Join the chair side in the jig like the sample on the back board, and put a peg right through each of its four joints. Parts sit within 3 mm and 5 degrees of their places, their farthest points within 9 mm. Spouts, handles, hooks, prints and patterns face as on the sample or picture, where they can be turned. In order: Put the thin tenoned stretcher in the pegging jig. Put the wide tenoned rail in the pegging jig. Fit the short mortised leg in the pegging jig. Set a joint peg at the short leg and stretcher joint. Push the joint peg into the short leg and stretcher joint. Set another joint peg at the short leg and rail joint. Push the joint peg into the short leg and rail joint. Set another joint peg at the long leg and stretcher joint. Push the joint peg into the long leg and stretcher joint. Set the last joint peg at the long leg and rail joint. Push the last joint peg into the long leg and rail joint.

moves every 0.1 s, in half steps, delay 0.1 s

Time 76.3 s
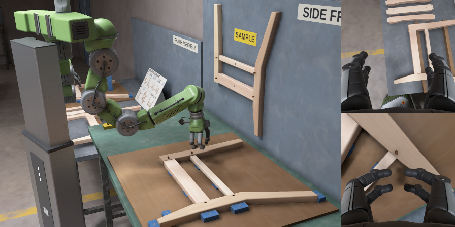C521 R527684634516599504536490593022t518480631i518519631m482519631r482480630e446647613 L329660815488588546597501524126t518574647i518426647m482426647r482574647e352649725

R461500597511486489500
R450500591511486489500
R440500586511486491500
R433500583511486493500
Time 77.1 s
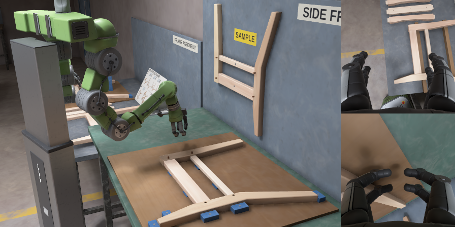C521 R504684671524595521516475596022t518480631i518519631m482519631r482480630e433652612 L329660815488588546597501524126t518574647i518426647m482426647r482574647e352649725

R413500561508486503500
R415498561508486503500
R412500559505484505500e496498500
R410500559503484508500e501496508
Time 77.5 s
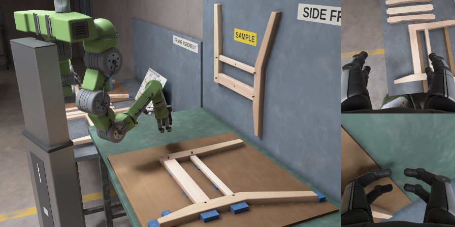C521 R482684687521593529504470595022t518480631i518519631m482519631r482480630e430653609 L329660815488588546597501524126t518574647i518426647m482426647r482574647e352649725

R412500559503484508500e506498517
R412500559501484508500e507498527
R413498561497484508500e509494537 Le500502500
R415498563495482509500
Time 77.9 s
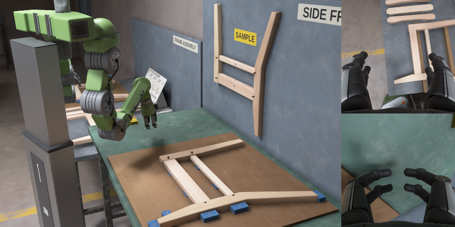C521 R463684701513594531495470595022t518480631i518519631m482519631r482480630e431652615 L329660815488588546597501524126t518574647i518426647m482426647r482574647e352649725

R415500567493482509500
R420498570491484507500
R422496574489484505500
R424496576489484505500
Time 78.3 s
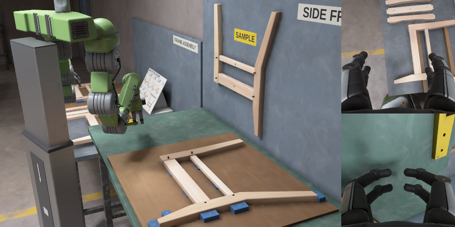C521 R446684714505596526486475596022t518480631i518519631m482519631r482480630e432650625 L329660815488588547597501524126t518574647i518426647m482426647r482574647e352649725

R427496579486484504500
R429498581482484502500
R432500585480482502500
R437504582480484502500
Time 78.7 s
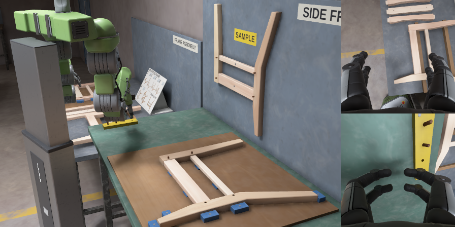C521 R430684731501599515475486596022t518480631i518519631m482519631r482480630e429643647 L329660815488588547597501524126t518574647i518426647m482426647r482574647e352649725

R446514571484486500500
R458526555488488499500
R476530531494494501500
R491526511498498502500
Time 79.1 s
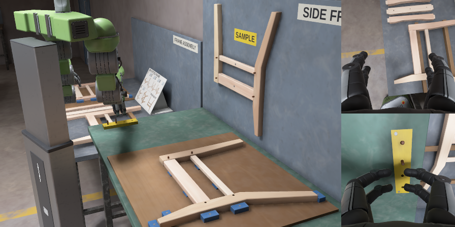C521 R417688746501600501464499593022t518480631i518519631m482519631r482480630e424630668 L329660816488588546597501524126t518574647i518426647m482426647r482574647e352649725

R500516500
R504504498
hold
hold
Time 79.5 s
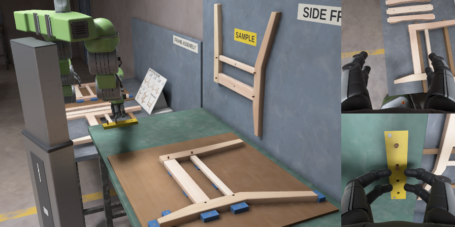C521 R416692748500600500464500593022t518480631i518519631m482519631r482480630e423629671 L329659815488588547597501524126t518574647i518426647m482426647r482574647e352649725

hold
hold
hold
R502498496
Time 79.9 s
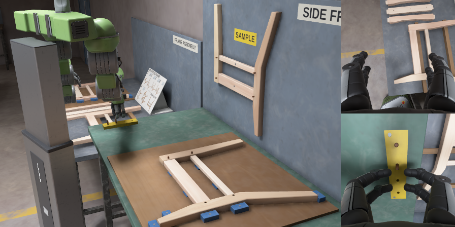C521 R416692748500600500464500593022t518480631i518519631m482519631r482480630e423629671 L329660815488588546597501524126t518574647i518426647m482426647r482574647e352649725

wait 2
R500498496
hold
R500506496t500506500i500495500m500495500r500505500
R500520498
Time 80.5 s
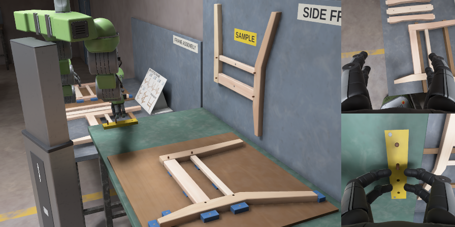C521 R416692748500600500464500593022t518480631i518519631m482519631r482480630e424629671 L329660815488588546597501524126t518574647i518426647m482426647r482574647e352649725

R500526496500500498500t500505500i500495500m500495500r500505500
R500522496t500503500i500495500m500495500r500505500
R500512498t500503500i500495500m500495500r500505500
Rt500503500i500495500m500495500r500505500
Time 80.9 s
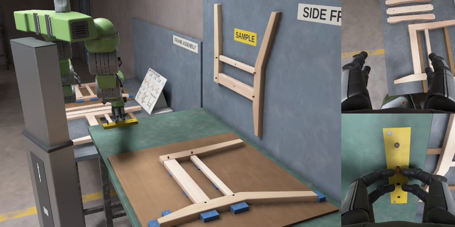C521 R416698748501600500464501593009t518487631i518512631m482513631r482487631e423630671 L329660815488588546597501524126t518574647i518426647m482426647r482574647e352649725

Rt500504500i500495500m500495500r500505500
Rt500499500i500500499m500495500r500505500
R500500496i500500499m500495500r500505500
Rt500503498i500495498m500497498r500503498
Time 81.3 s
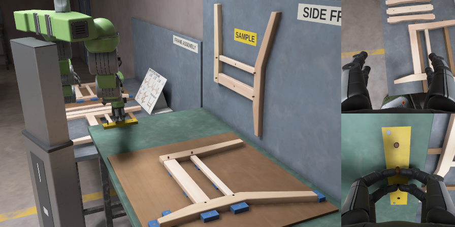C521 R416698748501600500464500593005t518489632i518510631m482508631r482492631e423630671 L329660815488588546597501524126t518574647i518426647m482426647r482574647e352649725

Rt500509495i500487494m500490493r500510493
Rt500513492i500481488m500484487r500516488
Rt500513491i500480487m500483487r500517488
Rt500514491i500480486m500483487
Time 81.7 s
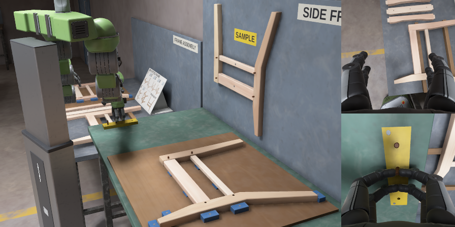C521 R416698748501600500464500593002t518490630i518508630m482505629r482495629e423630671 L329660815488588546597501524126t518574647i518426647m482426647r482574647e352649725

Rm500483488
R500486496
R500468498
R503448496
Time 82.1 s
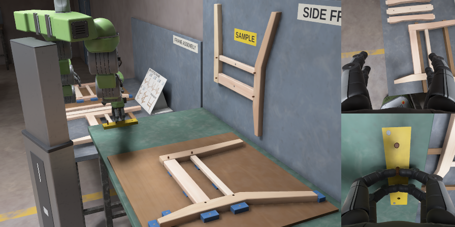C521 R416697748501600500464500593002t518490631i518509630m482505629r482495629e423630671 L329660815488588546597501524126t518574647i518426647m482426647r482574647e352649725

R509432491502500500500
R528426481506504499500
R554432467510510501500
R577450454514514500500
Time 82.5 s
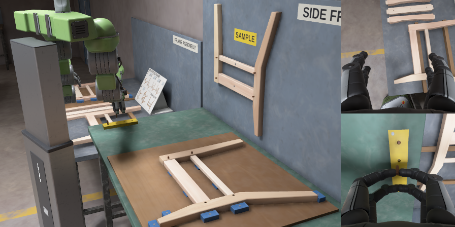C521 R420682746500600504465497594002t518490631i518509630m482505629r482495629e426631665 L329660815488588546597500524126t518574647i518426647m482426647r482574647e352649725

R590474445516516500500
R594490440516518498500
R594498440516518496500e528532428 Le500502502
R593500438514518496500
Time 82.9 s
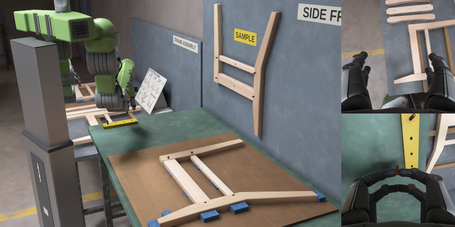C521 R437677737501599515475486596002t518490631i518509630m482505629r482495629e432638654 L329659815488588546597500524126t518574647i518426647m482426647r482574647e352649725

R591502435511516495500
R588500431509516495500
R586502427507516493500
R584500425507516493500
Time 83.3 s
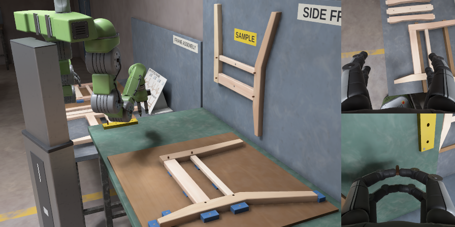C521 R457677724506597524487477596002t518490631i518509630m482505629r482495629e436644638 L329660815488588546597500524126t518574647i518426647m482426647r482574647e352649725

R584500425505516493500
R581502424503514494500
R577502420503514492500
R575500419501514492500
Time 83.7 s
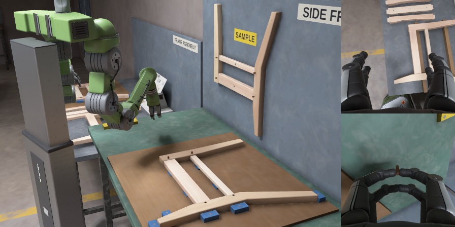C521 R475677708513595528496472596002t518490631i518509630m482505629r482495629e438648626 L329660815488588546597500524126t518574647i518426647m482426647r482574647e352649725

R573500417499514492500
R570502415499514492500
R568502411497514492500
R566500412497514492500
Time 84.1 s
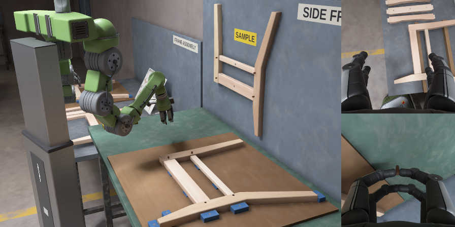C521 R493677688521594527505471596002t518490631i518509630m482505629r482495629e436650616 L329660815488588546597500524126t518574647i518426647m482426647r482574647e352649725

R566500412497514492500
R564502410495516495500t500513492i500479485e494494483 Le500502500
R561500408493516495500
R557500407493514495500
